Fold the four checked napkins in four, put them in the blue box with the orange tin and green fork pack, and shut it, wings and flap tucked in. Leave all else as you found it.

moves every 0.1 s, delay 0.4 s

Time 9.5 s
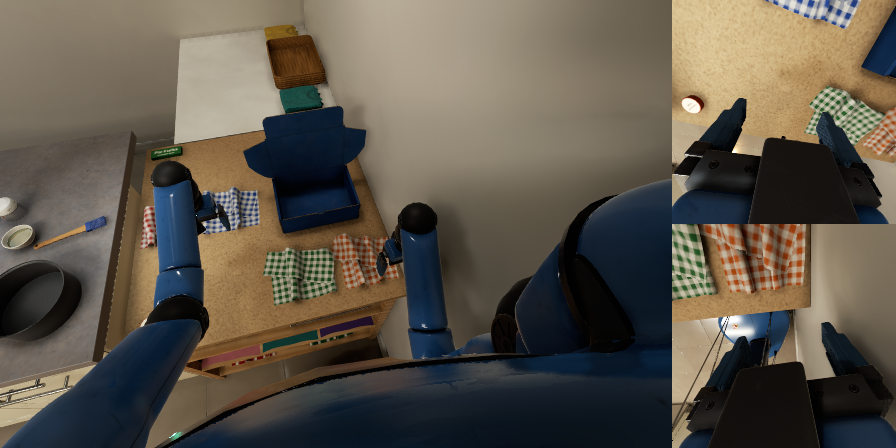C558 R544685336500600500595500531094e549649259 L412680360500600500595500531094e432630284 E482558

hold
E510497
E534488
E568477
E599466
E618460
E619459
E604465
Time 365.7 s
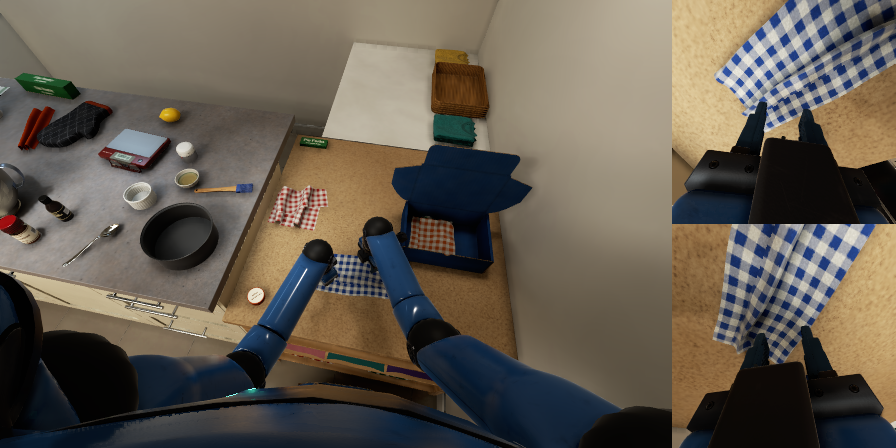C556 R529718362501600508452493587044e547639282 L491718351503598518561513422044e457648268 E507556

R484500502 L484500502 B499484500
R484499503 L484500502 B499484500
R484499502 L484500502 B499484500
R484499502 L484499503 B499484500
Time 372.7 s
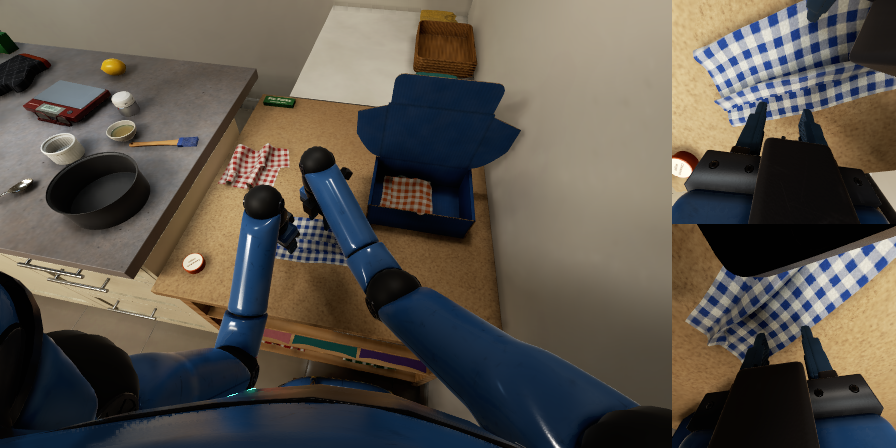C556 R491671371499600502420498560044e527621299 L469670352502598517585507448044e453648271 E507556

R491501506499486500500 L510501495499489497500
R492501505499486500500 L510501495499489498500
R493501504499488500500 L508501496500489498500
R494501504499490500500 L507501496500491498500
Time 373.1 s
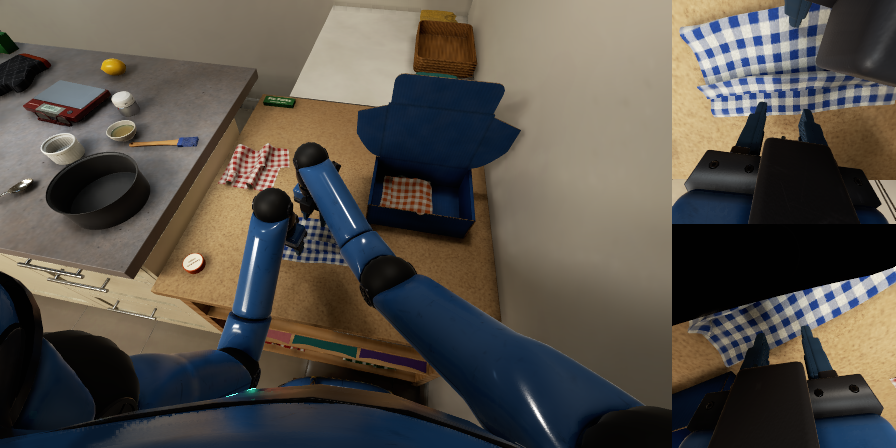C556 R487671374499600499408499540044e524615303 L473671350502599516593504464044e454648271 E507556

R496501503499492500500 L506501497499494499500
R497500502499495500500 L504500498499496500500
L502500499500498500500
R500500500500499500500 L500500500
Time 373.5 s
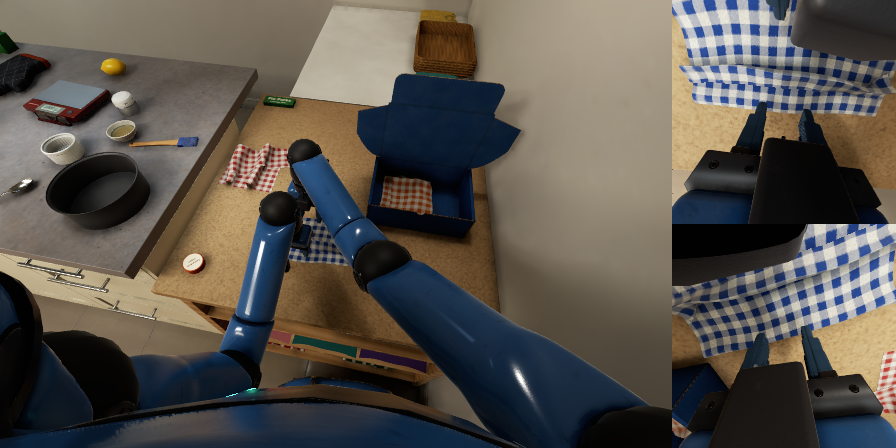C556 R483672376500600497402500522044e521609307 L477672348503599516598501479044e455648270 E507556

hold
R500499500
hold
R500501500 L501501500
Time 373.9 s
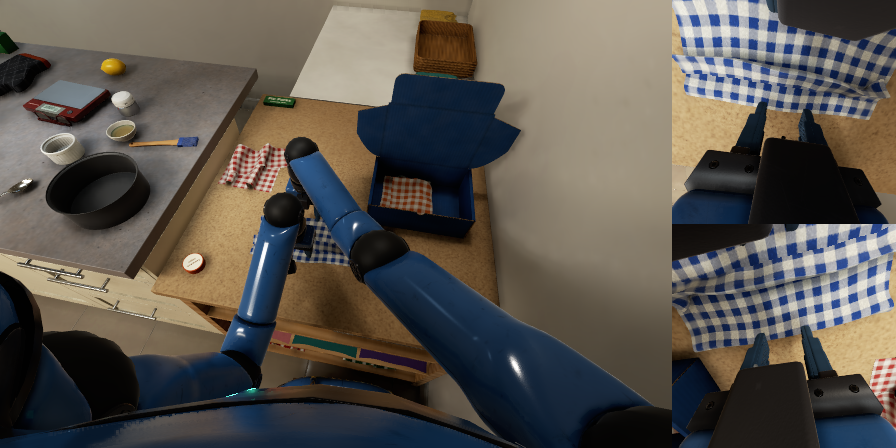C556 R482672376500600496401500517044e520606308 L478672347502599515599500483044e455648269 E507556

R500503499 L501503500
R500505499 L501505500499500500500
R500507499 L501507500498499500500
R500509499500499501500 L501509501
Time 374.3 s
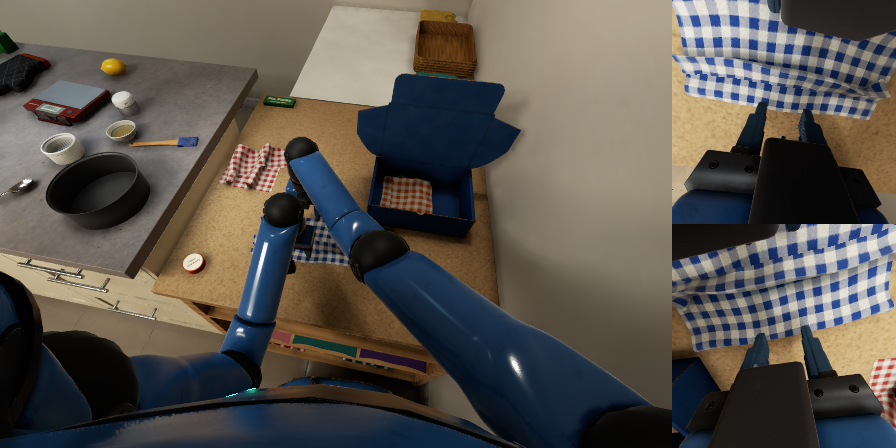C556 R482673377500600496401500517044e520606308 L478672348502599515599500483044e455648270 E507556

R500510499 L501510501499500500500
R501509499 L501510500498500500500
R500507499 L501508500
R500506499 L500506500
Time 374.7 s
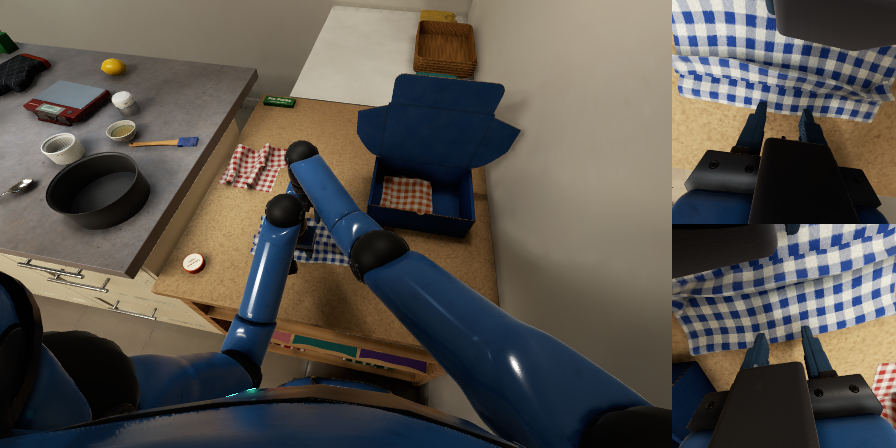C556 R482676376499600496401500516044e520606308 L478675348502599514599500484044e455648270 E507556

R500504499 L500504500500499500500
hold
R500500500
hold
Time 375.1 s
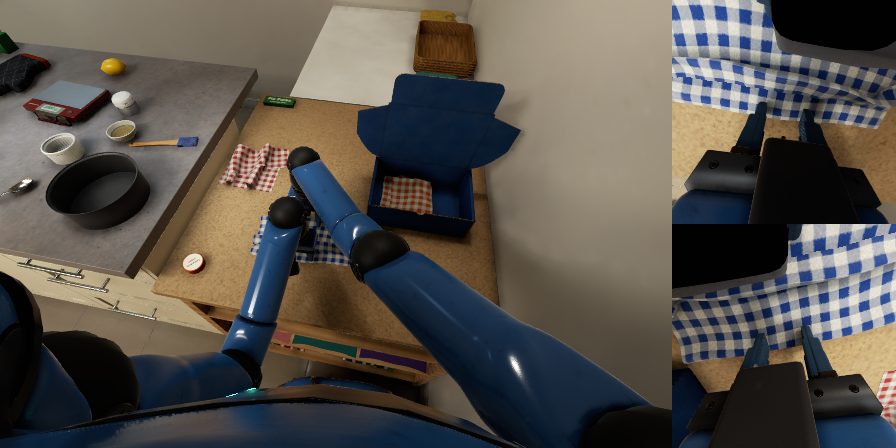C556 R483679376499600496401500516044e520606309 L478679348502599512599500484044e455648269 E507556

hold
R500500500
R500502500 L500502500
R500505500 L500504500
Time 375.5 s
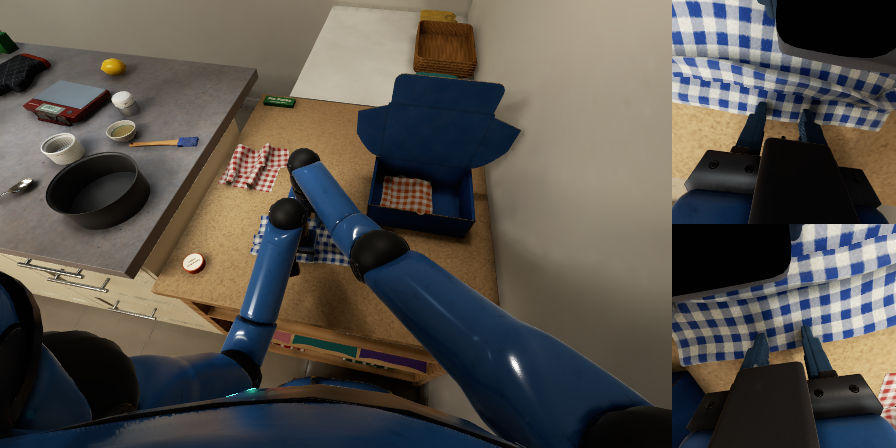C556 R483680376499600496401500516044e520606309 L478680348502599512599500485044e455648269 E507556

R500505500 L500503500
R500503499 L500501500
R500502499 L500501500
hold
L500501500
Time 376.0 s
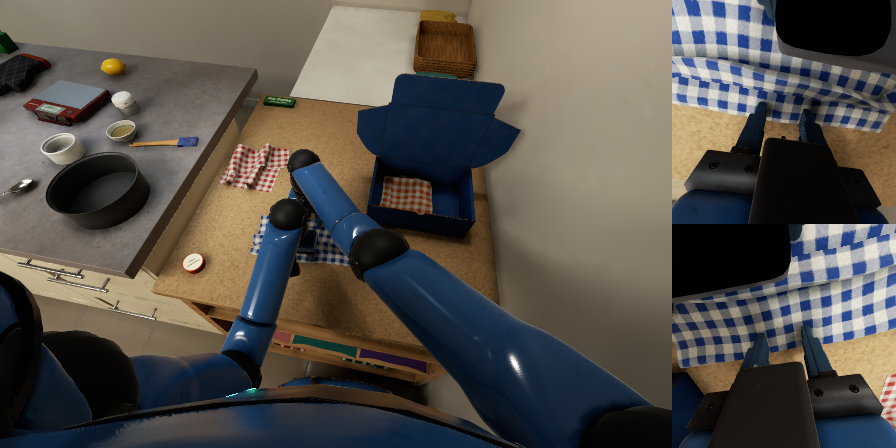C556 R483681376499600496401500516044e520605309 L478681348502599512599500485044e455648269 E507556

R500503499
L500501500
R500503499499499500495 L500502501499500500496
hold
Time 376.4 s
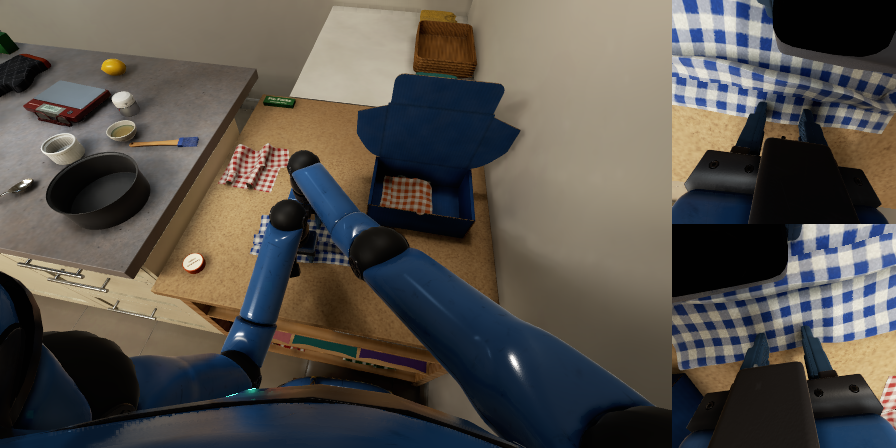C556 R483681376499600497401500516044e520605309 L478681348502599512599500485044e455648269 E507556

R500503499500500501490 L500502500500500500490
hold
R500503499499500500496 L500502500500500500495
R500502499499500500500
R499502500500500501496 L500502501500500499495
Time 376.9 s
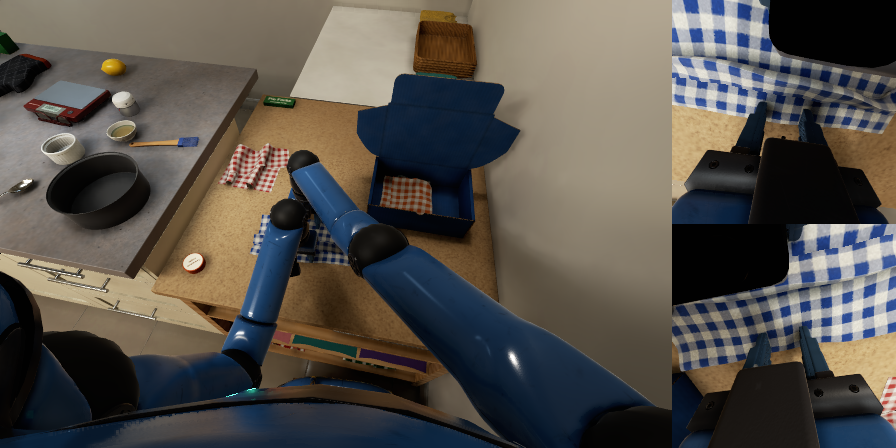C556 R483681376499600497401500515034e520605310 L478681349502599511599500485036e455648270 E507556

hold
R500503499499500500495 L500502500500500500496
hold
R500503499500500500495 L500502500500500500495
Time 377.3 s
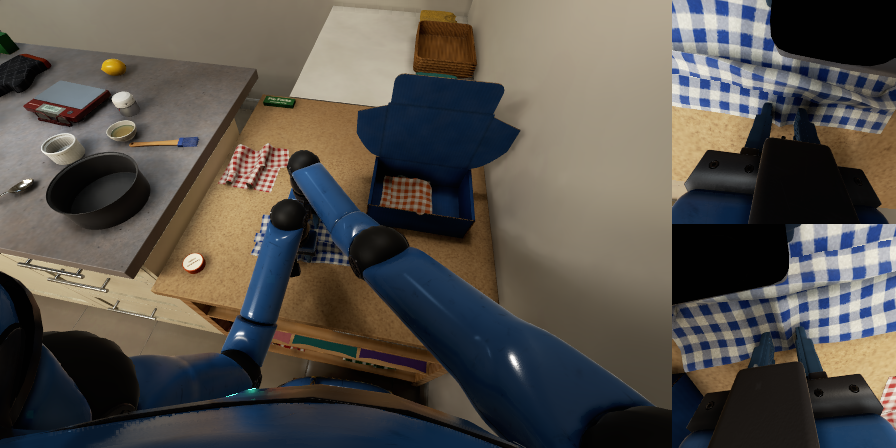C556 R483681376499600497401500516027e520605309 L478681349502599511599500485026e455648270 E507556

L500503500
R499503499499500501496 L500503500500500500495
hold
R500504500500500500495 L500502500500500499496
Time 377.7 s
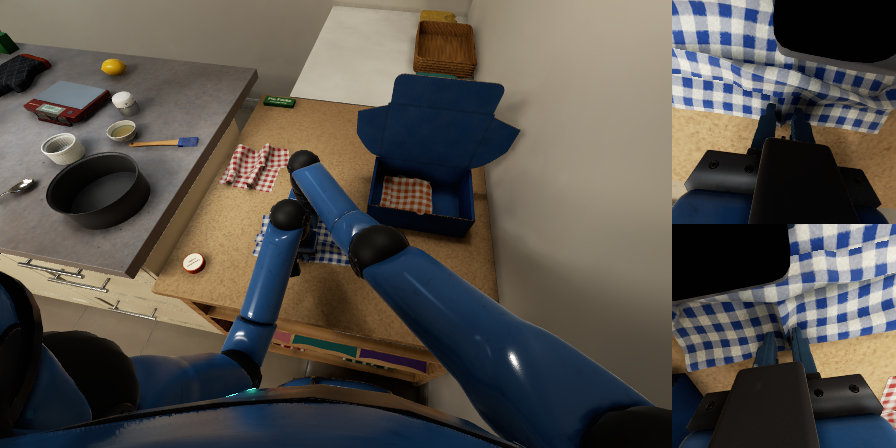C556 R483681376499600497401500516018e520605310 L478681349502599511599500485017e455648270 E507556

hold
R500504499499499500497 L500503500500500500497
hold
R500503499
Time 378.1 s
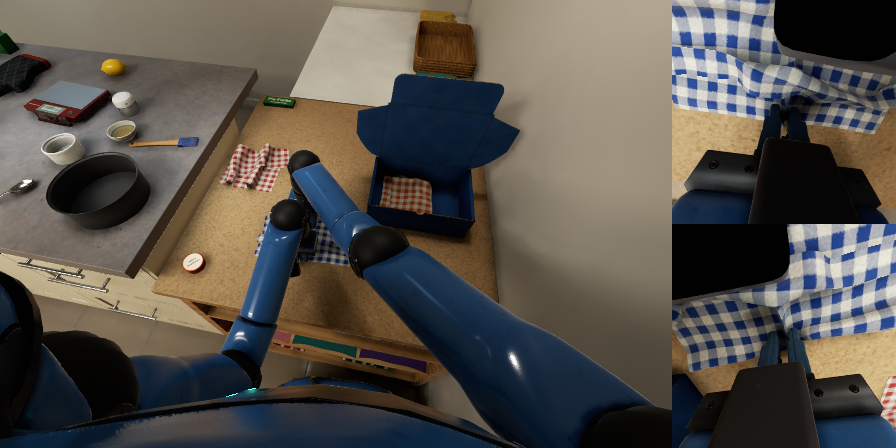C556 R482681376499600497401500516009e520605310 L478681349502599512599500485008e455648270 E507556

hold
R500504499
hold
hold
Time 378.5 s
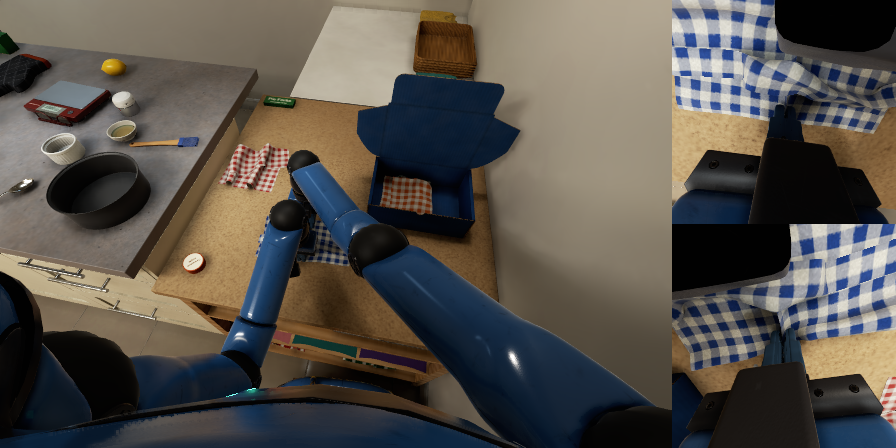C556 R483681376499600496401500515006e520604310 L478681349502599512599500485002e455648269 E507556

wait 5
R500501499500500500500 L501500501
R500497499501500500500 L501496501
R500492500502500500500 L501490500502500499500
R500486500503500500500 L500485499503500499500
R501482499503500500500 L500482499503500500500
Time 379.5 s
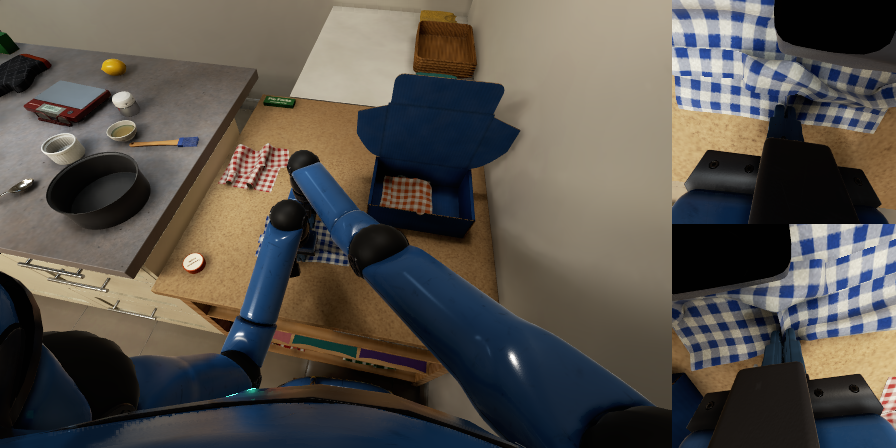C556 R483681376500600496401500515006e520605310 L478681349502599512599500485002e455648270 E507556

R501479499504501500500 L500480500504500500500
R501479500505502500500 L500480500505502500500
R501481500505503499500 L500480500505503500500
R503480499505503499500 L501479500506504500500
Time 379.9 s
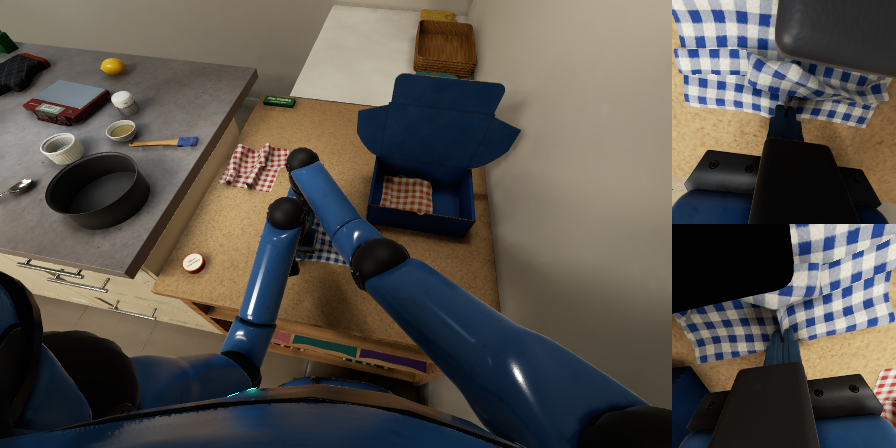C556 R483676376500600500401499515003e521611306 L479675348503599515599500485002e455648269 E507556

R504480499506504500500 L501480500506504500500
R506483499506504500500 L501482500506504500500
R506485499505504500500 L501485500505504500500
R505489499503503500500 L500489500503503500500
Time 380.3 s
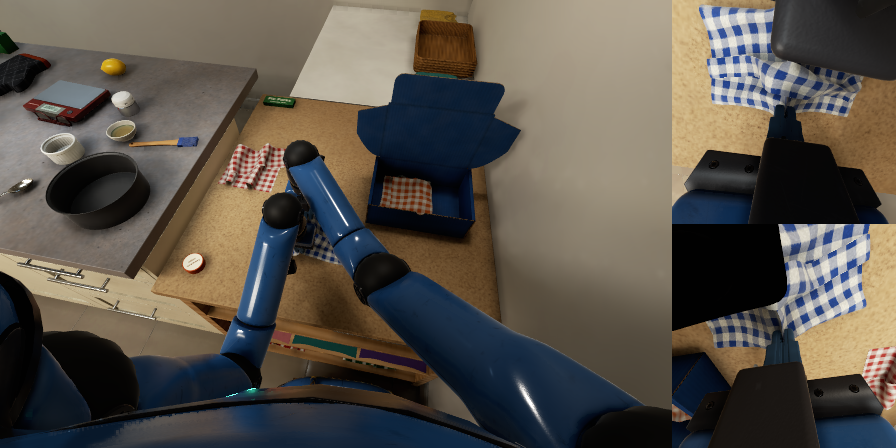C556 R483666375500600508402499519003e522616301 L479666348504597523598501481002e455648269 E507556

R503493500502502499500 L500493500502501500500
hold
R500499500
hold
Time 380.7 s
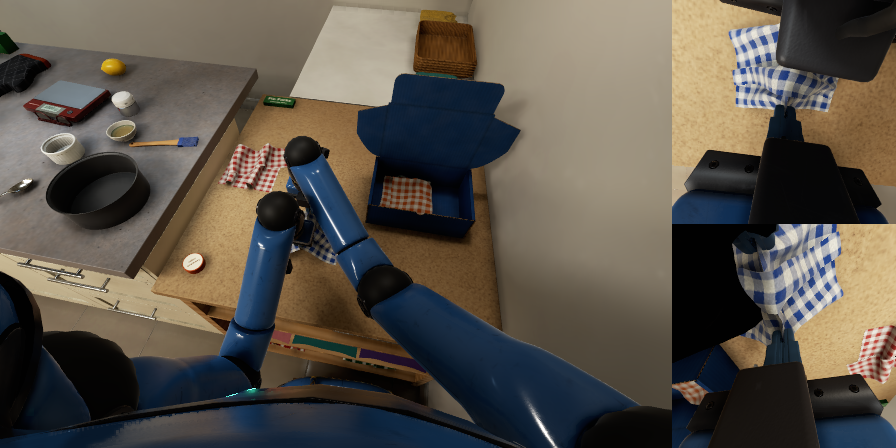C556 R486660375500599516403497524003e524620298 L479659349505595530597502475002e455648268 E507556

hold
hold
R501498500501501501500 L500497500501502500500
R502495499502503501500 L500494500502504500500
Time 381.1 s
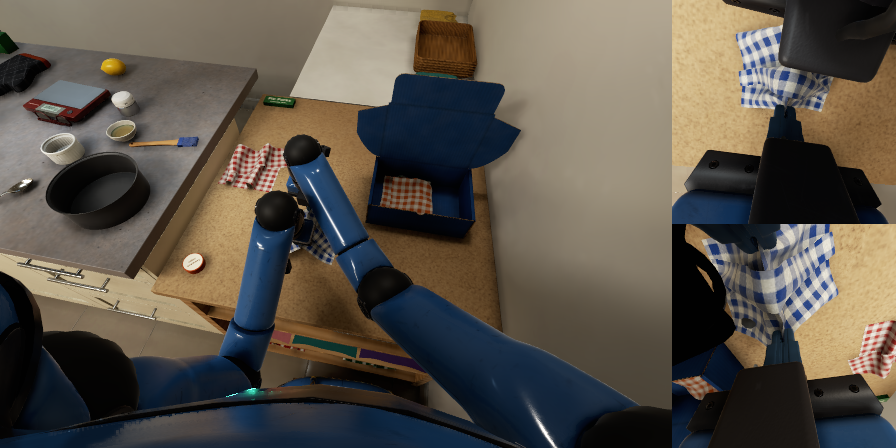C556 R486659375502599517403497525003e524620298 L479659349505595531597503475002e455648268 E507556

R504492498503506501500 L500491500503506501500
R506488498504508502500 L500488500504508502500
R509485498504510503500 L501486501505510503500
R510485497505511503500 L501485501505511503500
R511486497505512503500 L501485502505512503500
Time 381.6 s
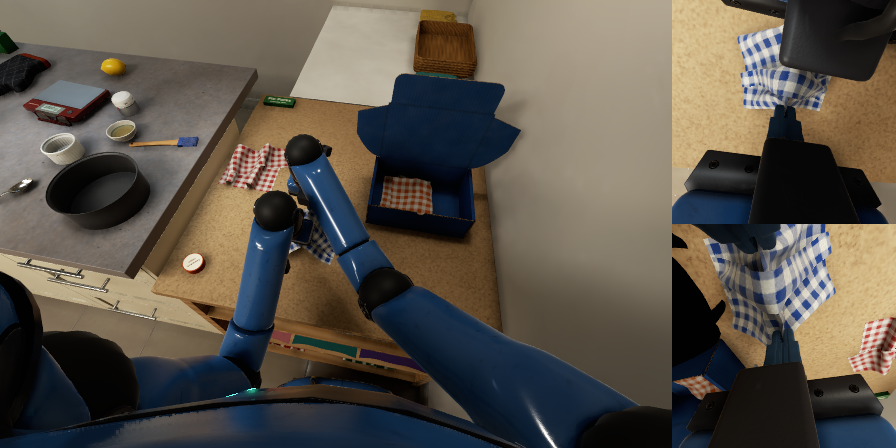C556 R487657375501598518404496528003e524622297 L479657349507594533596503471002e455648268 E507556

R512487496505512503500 L500486502506512503500
R512488496505511502500 L500488501506511503500
R513490496505511502500 L501490501505511503500
R514493496505512503500 L501493502505512503500
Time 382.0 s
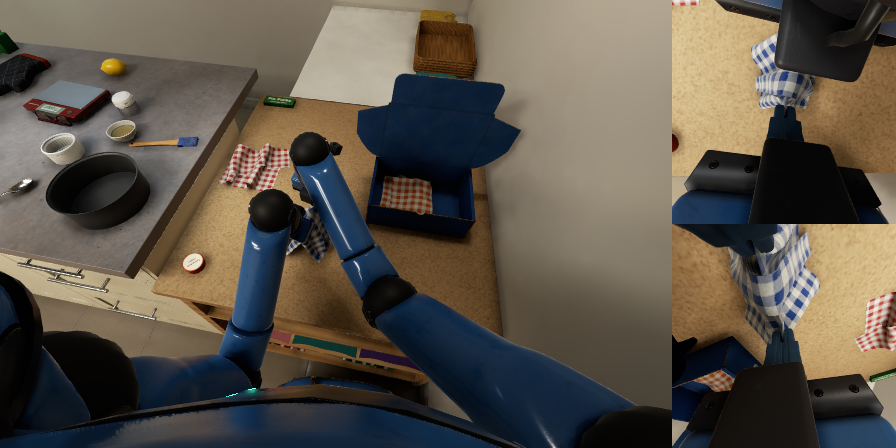C556 R491651374500597526410489543003e527626294 L479651349508592538590510457002e455648269 E507556

R515495495504512504500 L501494502505512504500
R515496494503512504500 L503495501504512505500
R516497494503512505500 L506496501503512505500
R518497493503512505500 L509497502502512505500
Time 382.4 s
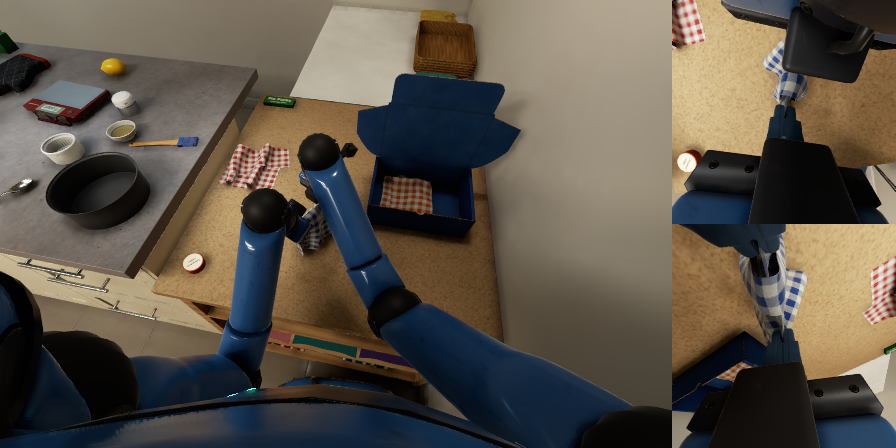C556 R496646372501594533420481557003e530629291 L480646350512589544580518443002e455648268 E507556

R519498492502512505500 L511497503503512506500
R520498492502512505500 L512497503503512506500
R521498492503512505500 L514497503503512505500
R521498492503512505500 L516497503503511505500
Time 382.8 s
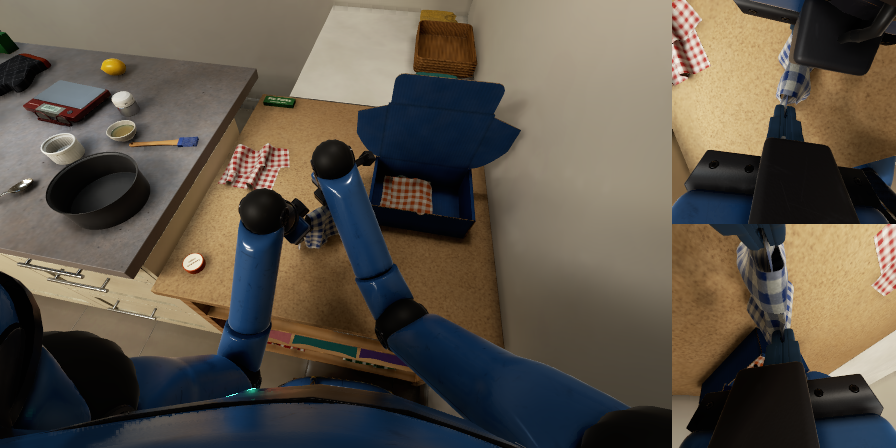C556 R503645369501593538434472569003e534634286 L482644351514587547566527430002e455648269 E507556

R521498492503512505500 L517498503503511505500
R522498492502512505500 L517498504503512505500
R523499492502512505495 L518498504502512505500
R522499493503512505500 L519499504502512505500
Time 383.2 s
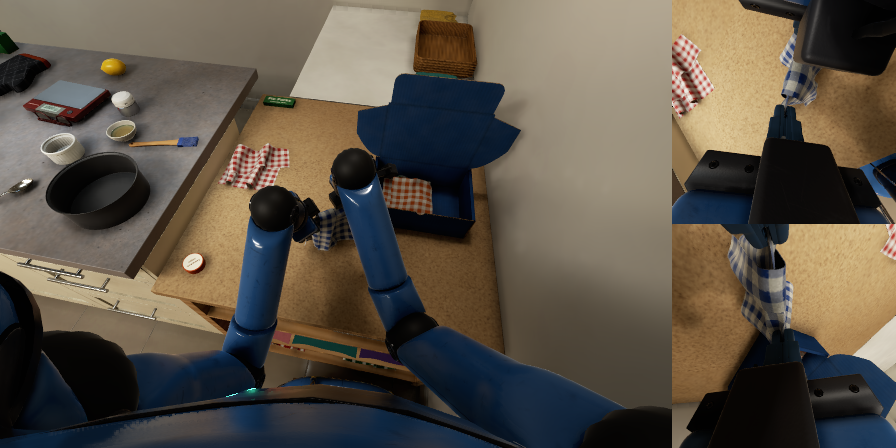C556 R512644366500591541450464579003e539638282 L488643352515586548550535421002e457648271 E507556

R523500494502511504500 L518499504503511505500
R523499495502510504500 L518499503502510505500
R523499495502509504500 L519499503502508504500
R524500495501508504500 L521499503502508504500
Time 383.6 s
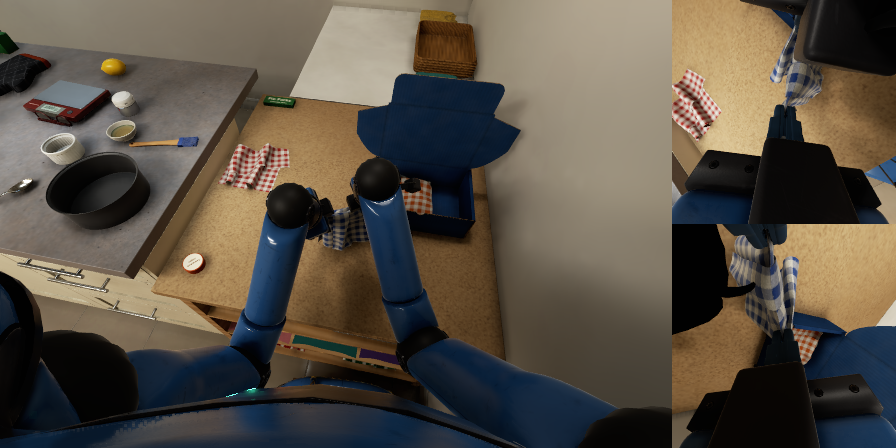C556 R522643362501589545469458585002e544641277 L496642354517586548532541415002e460647274 E507556

R525500495501507504500 L522500503501508504500
R525500495501507504500 L523500503501507504500
R525500495501508504500 L525499503501507504500
R526500495501508504500 L527499503502508504500
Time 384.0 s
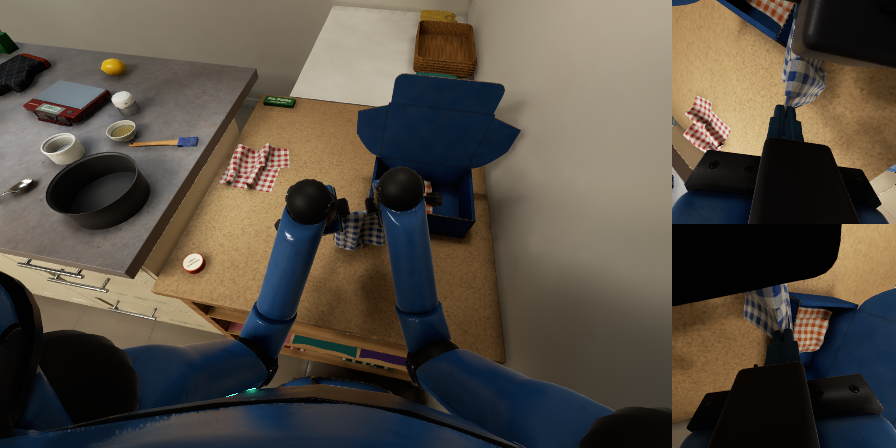C556 R532643360502588547485454587002e548643273 L504642356518586549516546413002e464645277 E507556

R527500495501508504500 L527500503502508504500
R527500496501508504500 L528499503501507504500
R527500496501507503500 L529499504501507503500
R525500496501507503500 L527499504501507503500
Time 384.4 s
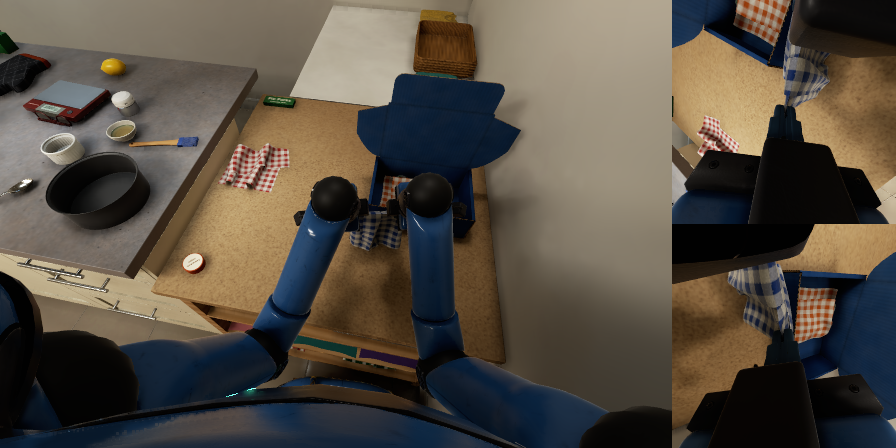C556 R544643358501587548498452587002e553645270 L515642357518586548502548412002e470643280 E507556

R521500497501506503500 L523499502501506503500
R515500498501504502500 L517500501501505502500
R510500498500503501500 L511500501501503501500
R505499499
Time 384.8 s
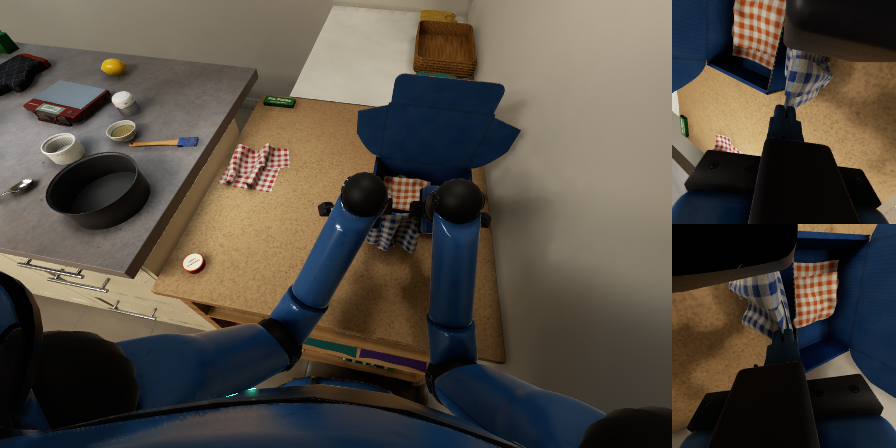C556 R556643356502587550510450586002e556646267 L527642359518586547490550414002e476640284 E507556

R501499500 L501499500
hold
hold
hold
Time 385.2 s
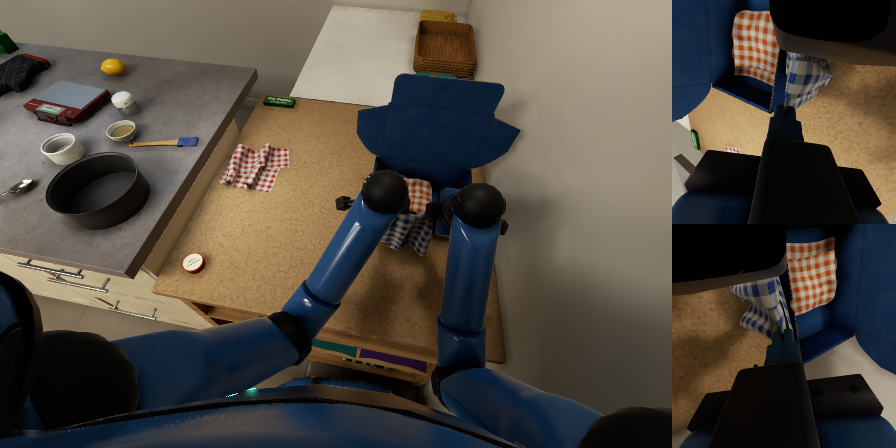C556 R562643355502587550517450585002e558646266 L534642360518586547483550415002e479639285 E507556

hold
hold
hold
hold
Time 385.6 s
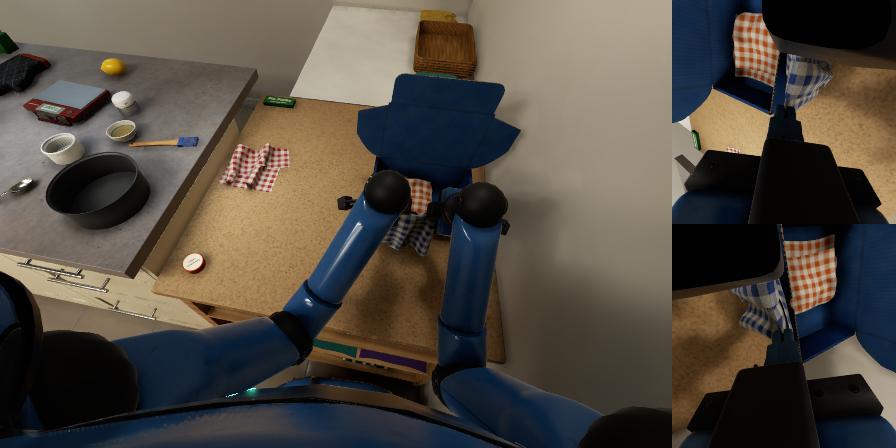C556 R562643355502587550517450585002e558646266 L534642360519586547483550415002e479639285 E507556

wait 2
R500500502 L500501502
R501501505 L501502506
R501502509 L501502510499500500500
R502503512500500501500 L502503513
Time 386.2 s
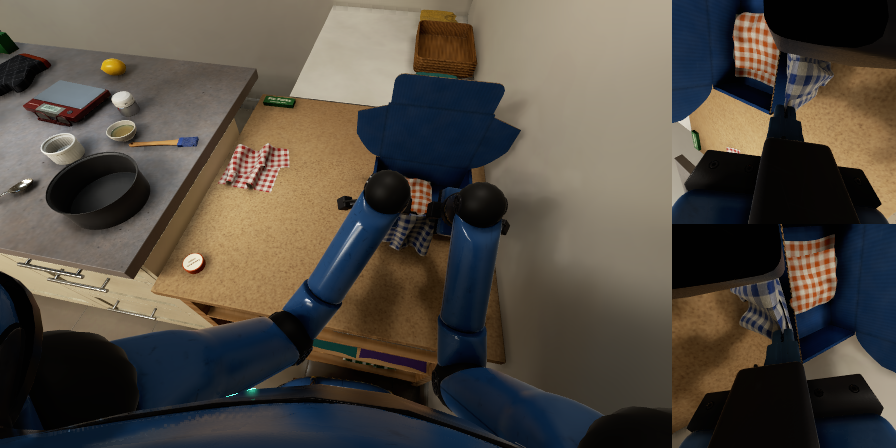C556 R562643355502587550517450585002e558646266 L534642360519586547483550415002e479639285 E507556

R502503515 L502505515499500501500
R502504517499501500500 L502506517498500501500
R503504518499501500500 L503505518
R503504518499500500500 L503505519499500500500
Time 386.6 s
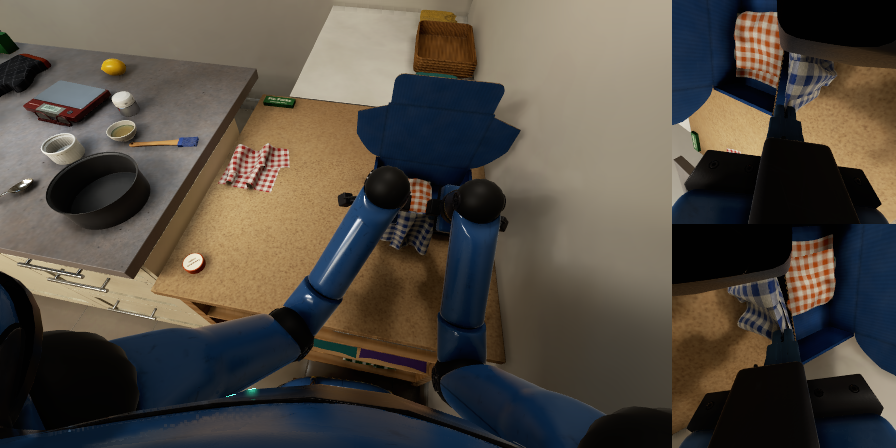C556 R562644359502587550517451585002e558645269 L535643364519586547483550415002e480638287 E507556

R503505518498500500500 L503505519498500500500
R503505518498500500500 L503505518498500500500
R504505518498500501500 L504505518498500500500
R504505518 L504505518498500500500
